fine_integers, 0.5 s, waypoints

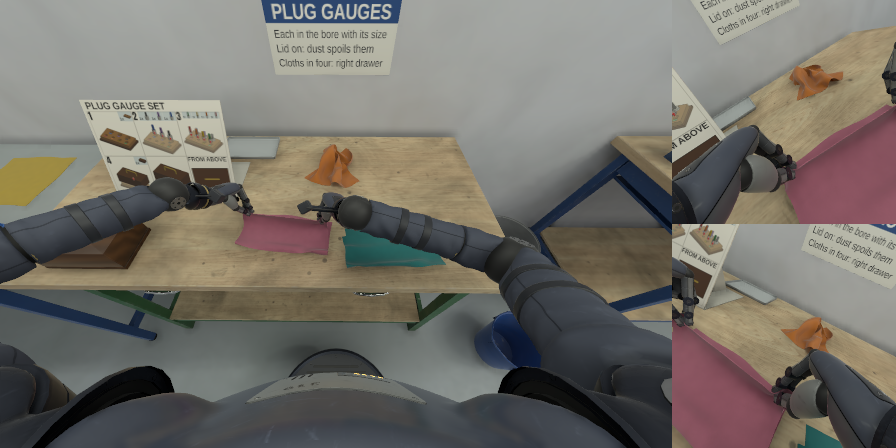R 523 40 957, 5 30 -95, 99 8 8, 0, tips 16 43 124, 25 50 125, 7 52 126, -10 43 56, -22 41 51. L 555 273 958, 0 -26 -97, -97 23 -7, 0, tips 18 -42 125, 25 -51 126, 5 -46 124, -10 -43 56, -22 -42 51. Base. Head 0 54. Camera 123 0 1493, 58 0 -81, 0 -100 0
52312,4039,95695,-19906,-21816,-3846,0,1633,4264,12442,2472,5017,12533,720,5166,12643,-1005,4320,5570,-2177,4150,5064,55466,27285,95765,18240,-23381,3112,0,1762,-4235,12523,2497,-5054,12583,475,-4578,12433,-976,-4290,5578,-2179,-4175,5082,0,0,0,15,9493

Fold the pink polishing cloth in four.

53605,3751,93250,-19714,-20783,-2561,0,1917,7211,10871,1978,3564,11873,429,3520,11666,-1010,4288,5567,-2105,4073,5125,56987,27101,93243,17719,-22698,1638,0,1670,-5849,11928,2137,-4075,12159,505,-4039,12110,-983,-4300,5542,-2139,-4166,5117,17,2,-4,12,9492
